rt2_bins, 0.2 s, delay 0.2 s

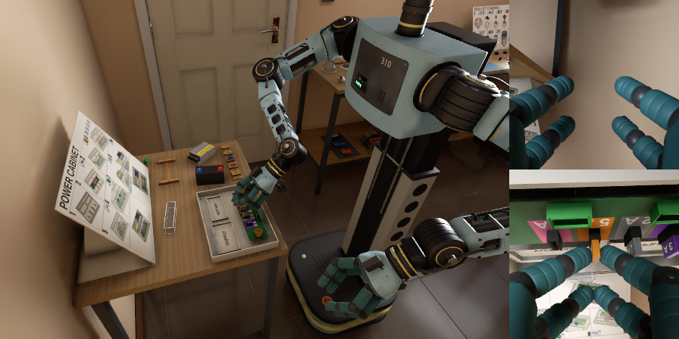R 500 22 55, 74 7 -67, -4 100 7, 4, tips 19 -9 130, 19 11 132, -19 7 131, -19 -8 131. L 423 411 151, 76 -13 -64, 17 99 0, 30, tips 19 23 131, 19 -23 131, -19 -24 131, -19 23 131. Base. Camera 678 656 733, -25 -73 -64, -95 31 2

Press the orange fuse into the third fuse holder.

0 128 128 131 128 128 128 219 128 128 128 128 128 128 128 129 128 128 128 128 128 128 128 128 128 128 186 128 128 128 128 128 128 128 128 128 128 128 128 128 128 128
